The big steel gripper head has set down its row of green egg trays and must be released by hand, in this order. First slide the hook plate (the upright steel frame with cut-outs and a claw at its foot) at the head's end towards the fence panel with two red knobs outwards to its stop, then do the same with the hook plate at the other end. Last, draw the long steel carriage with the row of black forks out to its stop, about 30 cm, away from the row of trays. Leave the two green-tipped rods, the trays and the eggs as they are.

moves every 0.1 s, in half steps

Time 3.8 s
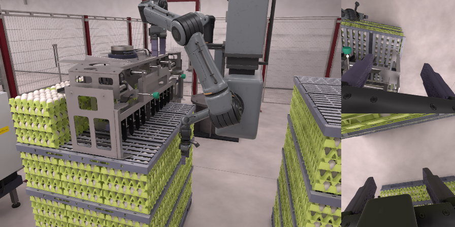C519 R527728646500600500531500595094e594630662 L487534560500600500470500405094e516504488

R500500500500500500470 L500500500500500500470
R504496500500502504500 L498502498502498494500
R508490500500502508500 L496504494505494486500
R514480505501504514500 L490508490509490476500
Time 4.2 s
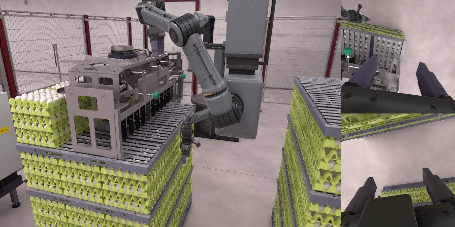C519 R528726646496600500532501595087e597628663 L486535559507600503473504404068e513505486

R514466507501508520500 L485512485513486469500
R511452513501508522500 L481514479518482461500
R503442518501508524500 L477514475520478457500
R497436524501508524500 L471518473522474457500
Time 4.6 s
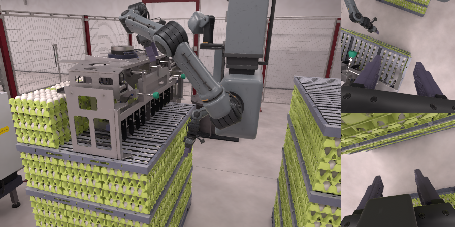C519 R530715649479598503537506593064e608615669 L482538554535592519492523403064e501512475

R493434526501508522500 L469520471522472457500
R491436528501506520500 L465522466522470459500
R493438528501504518500 L461524464524468461500
R493436530503502518500 L459528464526466463500
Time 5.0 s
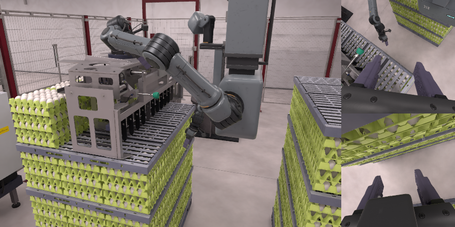C519 R529700656465593505540510591064e612595674 L474543547553572545524538411064e493521459

R493436530503500516500 L458530462526466465500
R495438532503500516500 L456530456525464467500
R497440534503500516500 L452532452523462467500e520528415
R499440534503498514500 L450536448521460471500e529544393
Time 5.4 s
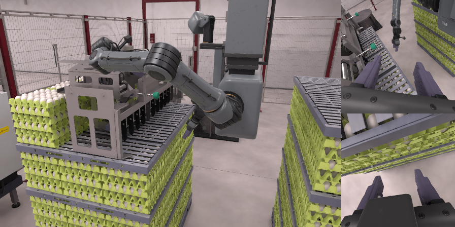C519 R528686663454588508538512592064e607570676 L463550537552547571558542430064e495527442

R499442534505498514500 L448542442519458475500e533558387
R496446536505500514500 L445546434517456479500e537568393
R490448542505500516500 L439552423513454481500e542578400
R486450547505500516500 L438556415507452480500e546586408
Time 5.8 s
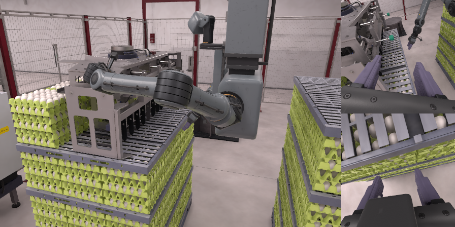C519 R526674671444582511536512592064e605554673 L450561522531530590584537459064e503542418

R482454551507502516500 L436560409503452482500e545584424
R480456553507502516500 L436562405499454484500e545582438
R480458553507500516500 L438562403497456484500e540582450
R482456555509500516500 L442562403497456484500e536584461
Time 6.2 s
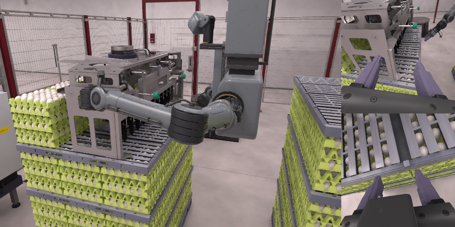C519 R522664683435574516536512593064e606547671 L437574501501528596596525491064e512562404

R486456555509500516500 L444562400497456486500e535580469
R488456556507500518500 L448564396497456486500e535574475
R490456556507500516500 L454564394497456486500e543568480
R492454554509500516500 L461564392499454486500e547564480
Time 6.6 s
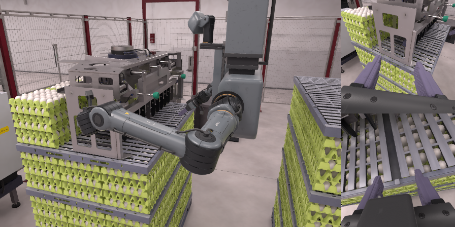C519 R520654695426564520534510593064e608545669 L426589477472530591596514524064e521579397

R492452554509500516500 L465562388503452488500e557560482
R496452552509500516500 L473562387502452492500e563562487
R498450554511500516500 L481562387502450494500e564566491
R502452552511498514500 L487562385504450494500e568566497
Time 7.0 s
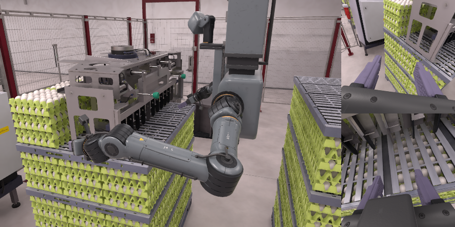C519 R519643707419553524533507594064e610543668 L420603452443531576581508558064e534593394

R504450550509498514500 L491562384504450494500e566558501
R504450550509500514500 L497562382504450494500e566554505
R506448550511500514500 L503560382502448494500e564550509
R508450546511498514500 L505556388502450494500e556544512
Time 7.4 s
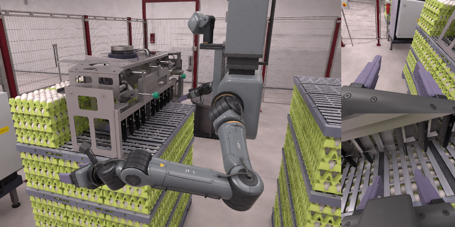C519 R520632718413542527531503595064e612543667 L420616426420533550553503585064e549605395

R508456538509498512500 L506548402502458496500e546534512
R507468530508500510500 L505540420502466496500e534524509
R505476522506500508500 L505530440502474496500e522518507
R503484514 L504518462500484498500
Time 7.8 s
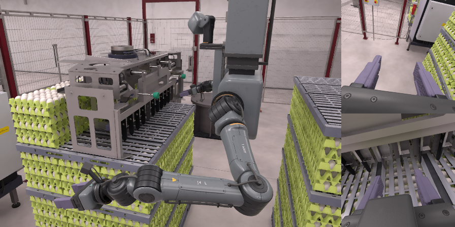C519 R522625724411535528530500595064e614543667 L421624410411534531532500595064e557611397

R502492506 L501508484500492500500
hold
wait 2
B500499500
B500494500
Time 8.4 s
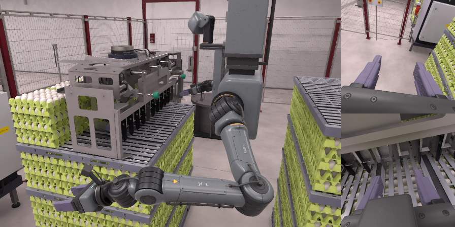C519 R522625725410534528530500595064e614543667 L421625409410534529530500595064e558612398

B501487500
L502502502 B501480500
B501473500
B502466500
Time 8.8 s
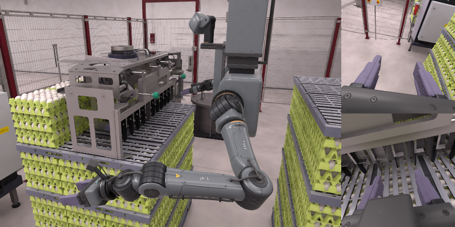C519 R524625732410534528530500595064e616543675 L423624417410534529530500595064e560612406

L500502502 B503459500
B503454500
B502449500
B502444500
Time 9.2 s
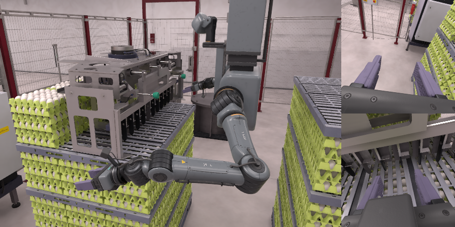C519 R529625752410534528530500595064e621543694 L428625436410534529530500595064e565612425

B503440500
B504437500
B504434500
B504432500
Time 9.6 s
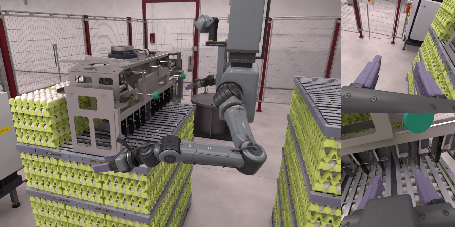C519 R536625779410534528530500595064e628543721 L435625463410534529530500595064e572612452

B504430500
B504429500
B503429500
B503430500
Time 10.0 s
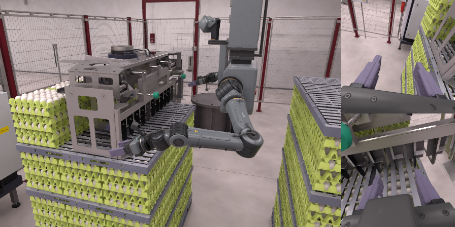C519 R544625809410534528530500595064e636543752 L443625494410534529530500595064e580612482

B504432500
B504434500
B503436500
B503440500
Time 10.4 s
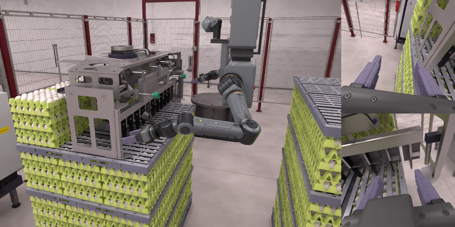C519 R552625838410534528530500595064e644543780 L451625522410534529530500595064e587612511

B503444500
B503449500
B503454500
B502460500
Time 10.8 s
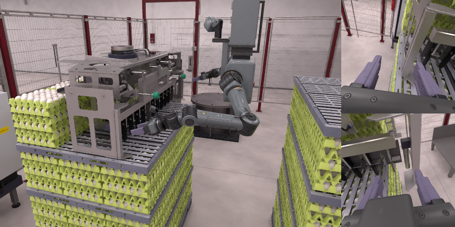C519 R557625861410534528530500595064e649543803 L457625545410534529530500595064e593612534

B502466500
B501473500
B501480500
B501487500
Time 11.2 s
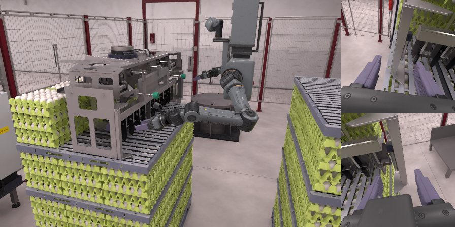C519 R561624873410534528530500595064e653543815 L460625557410534529530500595064e596612546

B500494500
hold
hold
hold
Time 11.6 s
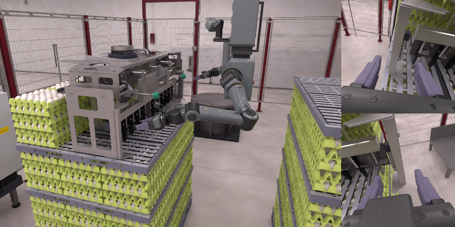C519 R561625874410534528530500595064e653543816 L460625558410534529530500595064e597612547

hold
hold
R484500503 L484500503
R466502509 L466502509
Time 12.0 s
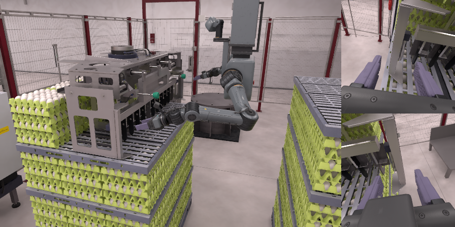C519 R560625874410534528530500595064e653544816 L459625559410534529530500595064e596611547

R449502512 L449500514
R439502515 L439502517e444482494
R427502521 L427502521e432474495
R419504525 L419502523e424450493
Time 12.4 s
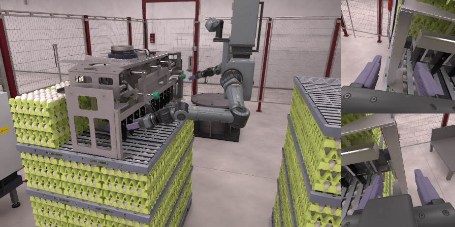C519 R546625878410534528530500595064e650551820 L446626563411534529531499595064e583606545

R415504524 L415502524e420416491
R417504522 L419504525e416404498
R431502519 L433504521e424416507
R449500516500500500470 L451500516500500500470e439436511
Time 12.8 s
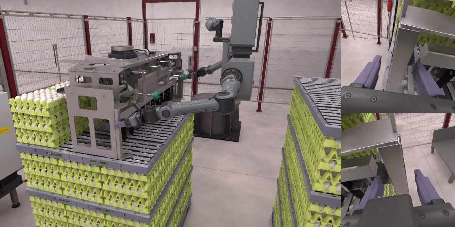C519 R529626883410534528530500595064e647567825 L428626567410534529530500595064e566587545

R466502511e496554506 L467506513
R480500509e494532504 L478500509
Re496514502 L490502506
R500500502
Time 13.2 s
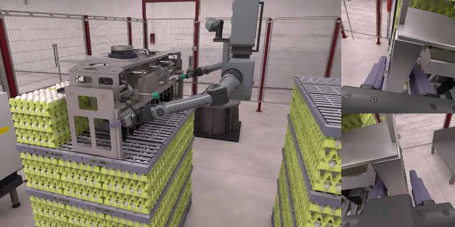C519 R524626885410534528530500595038e646575826 L423626570411534529531500595038e559582547

hold
R500500500500500500487 L500500500500500500487
hold
hold
hold
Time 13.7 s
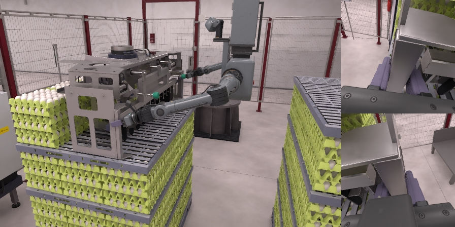C519 R524626885410534528530500595033e646575826 L423626569411534529530500595033e559581547

L495500482
L488500459
L479500431
Re500500502 L474500417e469492515
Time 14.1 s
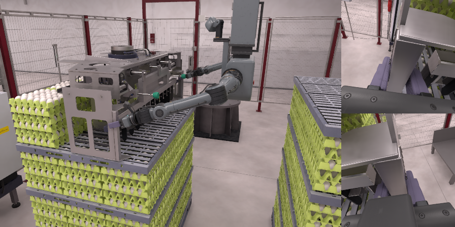C519 R524626885410534528530500595033e646575826 L421626563411534529531500595033e556580549

Re500500502 L475500421e469500515
L481500435
L486500453
L489500466
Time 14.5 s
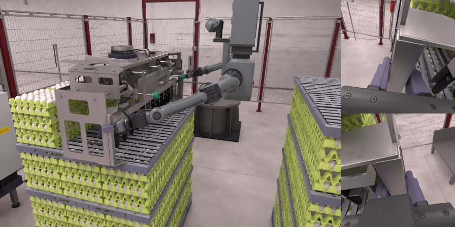C519 R524626885410534528530500595033e646575826 L417626550411534530531500595033e550580552

L493500478
hold
hold
R505500520e492496502 L498500490
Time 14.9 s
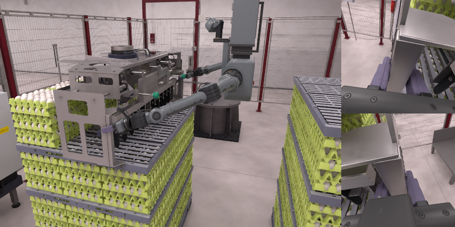C519 R524626885410534528530500595033e646575826 L416626549411534529531500595033e550579552

R512500541e482488503 L500502494
R521500567e472486503
R525500581500502500500e460488504
R525500579 L500502494
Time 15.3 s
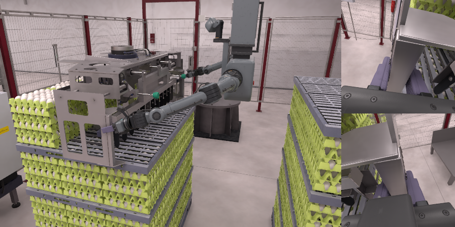C519 R527626896410534527529500596033e640573827 L416626549411534529531500595033e550580552

R519500563
R514500545
R509500532
R505500520
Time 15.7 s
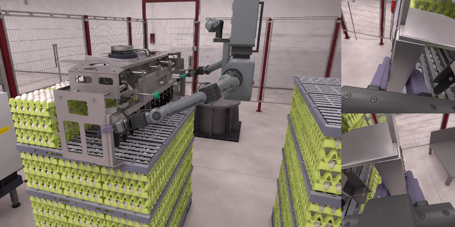C519 R530626905410534527529500596033e634573828 L416626549411534529531500595033e550579552

hold
hold
R504500508500502500514 L500502498500500500514
R502500502500502500526 L502502500500500500526
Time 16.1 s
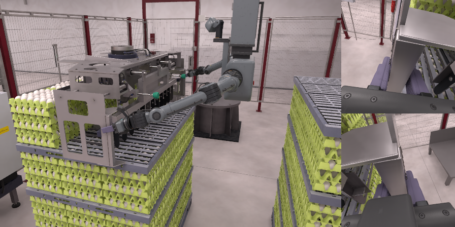C519 R530626905410534528530500596033e635573828 L416626549411534529531500595033e550580552

R500500500
hold
hold
R502498498500500500514 L502498498500498500514
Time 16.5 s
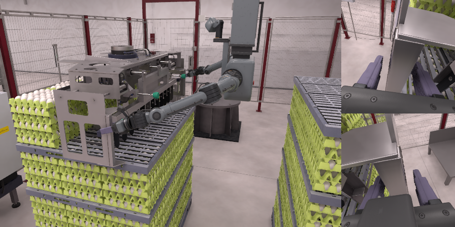C519 R530626905410534528530500595059e635573828 L417626549411534529531500595059e550580552

R518496497 L516496495
R534494495 L532494489500500500500
R540492500504504500500e570548493 L534496489502500500500
R528496493506500500500e569588487 L528496495506502498500
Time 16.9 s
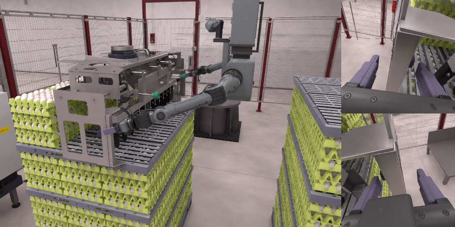C519 R537625905411534530532499595073e645578826 L422626547410534528530499595073e557581548

R509502476506494500500e543590488 L524494499508502496500
R507498476506492500500 L524494499508500496500
R518494489508496500500 L524496499508500498500
R522496493508498500500 L526498499508502496500e524504491
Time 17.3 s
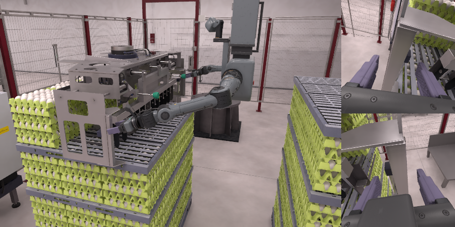C519 R540624901409532528528494596073e653593824 L428625547411534531530493595073e563584546

R527496481514494501500e529544483 L536496504516502493500e532502489
R536494463532486501500e547560470 L557498516535502487500
R542496450544484504500 L573502529547500484500
R535496439548482504500 L568500551551502484500
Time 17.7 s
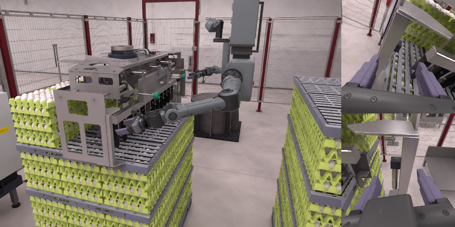C519 R547623894407525527520474594073e663604817 L439624550414534539529469590073e574587543

R519498433550480504500 L555504566553504482500
R503504428550480506500 L543510578553504482500
R489506427548482506500 L528512583553502482500
R479508429548482504500 L516510585551502482500
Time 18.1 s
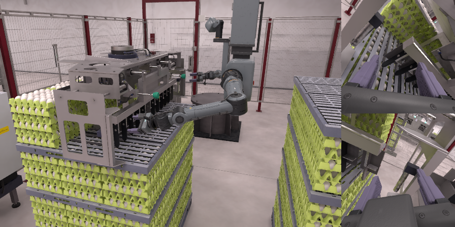C519 R549624878403513521509441580073e671611810 L449626567419527553523433570073e582591542

R471508433550480504500 L506510586551504482500e492522504
R463512436550480504500 L496510586553504482500e480514505
R454510442548482506500 L484506583553502482500e458496506
R448508446548482506500 L473506581551502482500e440474507
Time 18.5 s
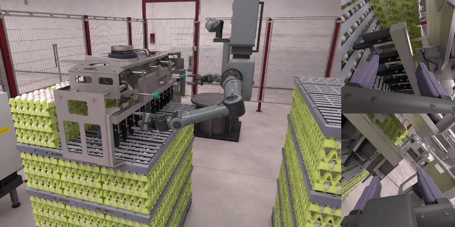C519 R540626864401504510502415553073e670611811 L449628585423515563513408537073e577593543

R446510452548482504500 L465504571549500482500e411456516
R446506460544482504500 L459500562547500484500
R445506466542484504500 L457500558541502486500
R443504474542484502500 L458498552524502493500e416482538
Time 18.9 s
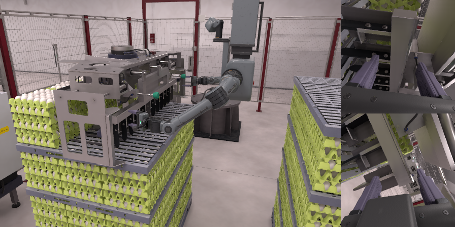C519 R528628855400500497500402520073e662608817 L440628600425502566501400504073e555583549

R441502479540484502500 L456498544510500498500
R438502487528490503500e467492513 L454500540e455510526
R434502491e446520508 L454498540e463516524
R434502491e446532500 L459500534e469514521
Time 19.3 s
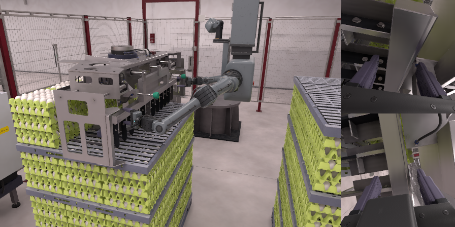C519 R515628852401500489500400500073e649608821 L430628610425500567500400500073e544585556

R436498491e448532498 L465498531500500500479e473510521
R446502492e454528498 L475502523e481510515
R454500494500500498479e460520496 L483500513498500500466e490508508
R466500497 L492500508
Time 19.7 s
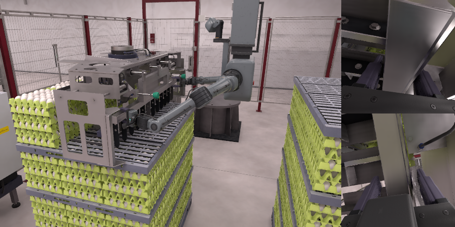C519 R502628850401500489500400500073e639614821 L424628615426500567500400500053e539587559

R476500497500500500466
R488500497 L498500500500498500500
hold
hold
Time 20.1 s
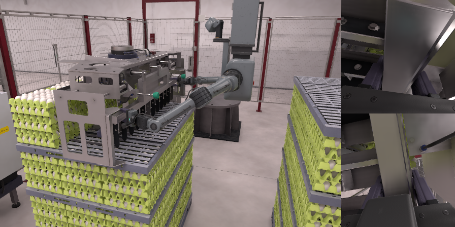C519 R499628850401500489500400500050e636615820 L424628615426500567500400500050e539587559

hold
hold
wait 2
R516500497 L514500497
R536500492 L532500491
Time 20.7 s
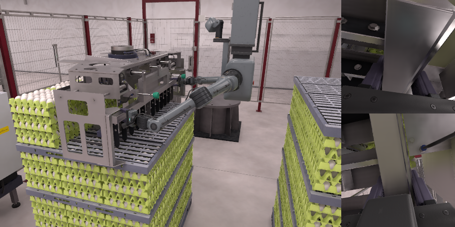C519 R499628850401500489500400500050e637615820 L425628615426500567500400500050e540587559

R563500483 L561500483
R579500479e576446507 L577500477
R575500479e566436509 L573500477
R563500483e548442506 L561500483
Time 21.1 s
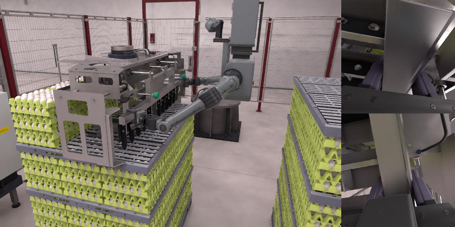C519 R513628845401500490500400500050e650606821 L438628611425500566500400500050e552585551

R555500484e544456500 L553500484
R553500484e544478492 L553500484
R563502479e561504477 L563500481
R579500475e580534455 L577500477
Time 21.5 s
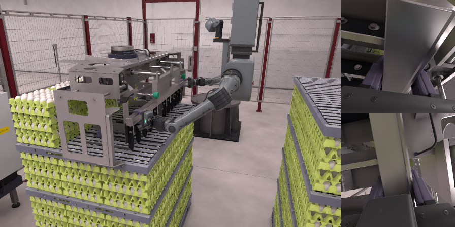C519 R524628842401500490500400500050e661601819 L449628607425500566500400500050e563585546

R593500472e591540442 L593500474
R605500468e595546426 L603500468e595482480
R612500467e592554410 L610500467e597478484
R614498465e582554399 L614500467e599476490
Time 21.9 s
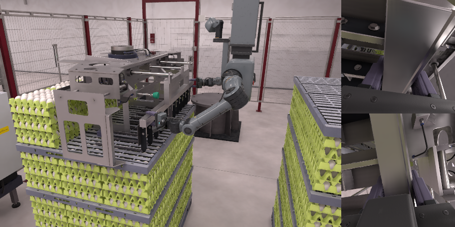C519 R544628835401501489499400500050e680611803 L470628600425500566500400500050e583582541

R610498467e571552395 L610500467e596476496
R599498468e552548400 L601500470e586474502
R587498474e536544411 L587500474e572476507
R569498479e523534429 L569500481
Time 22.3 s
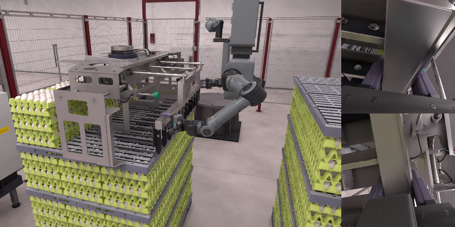C519 R566628828401501489499400500050e692621782 L491628594425500566500400500050e602577541

R553498484e514524449 L553500486500502500500
R536498490e508516464 L536500490
R524498493e505512476 L526500493
R512498497e503506488
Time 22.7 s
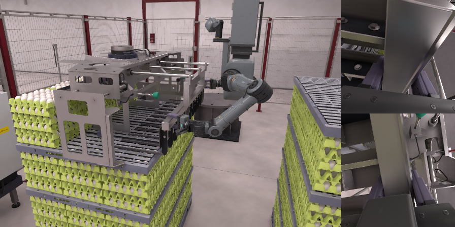C519 R573628826401500489500400500050e694625774 L498628591425500566500400500050e608574542

hold
R512500497
hold
R510500496500500500515 L512500499500502500515
R506500498 L506500500
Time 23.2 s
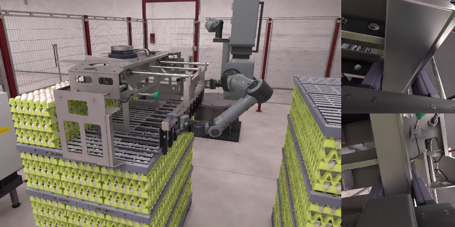C519 R573628826401500489500400500050e694626774 L498628591425500566500400500050e608574542

R502500500500500500527 L502500502500502500526
hold
hold
hold
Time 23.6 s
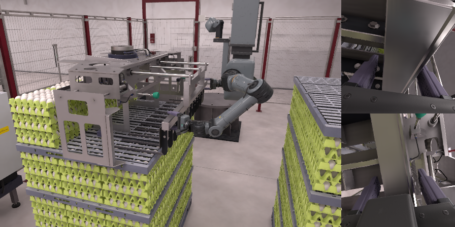C519 R573628826401500489500400500077e694626774 L499628592425500567500400500076e608574542

R504500500 L502500496
R520500501e501510484 L517500487
R542500502e499518472 L533500473
R562500507500498500500e503514470 L548500458
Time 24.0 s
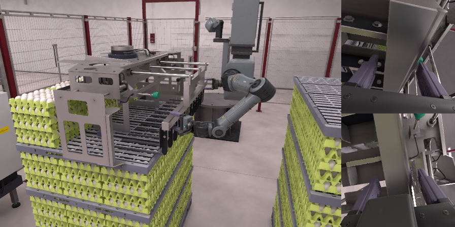C519 R580628826401500489500400500077e694628771 L503628587425500567500400500076e611573543

R575500517500494500500e507498484 L552500444500504500500
R581500533500490500500e506486510 L549502428500510500500
R578500545500488500500e501478534 L539500420500512500500
R566498551500488500500e498470550 L525500423500512500500
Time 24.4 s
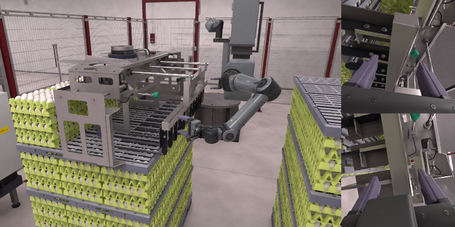C519 R597628834402500482500400500077e695626771 L513628571430500571500400500076e618572545

R550498548500490500500e496466556 L513500432500510500500
R534500541500492500500e492472550 L504500448500508500500
R523500531500494500500 L502498464
R509498516 L501498482500502500500
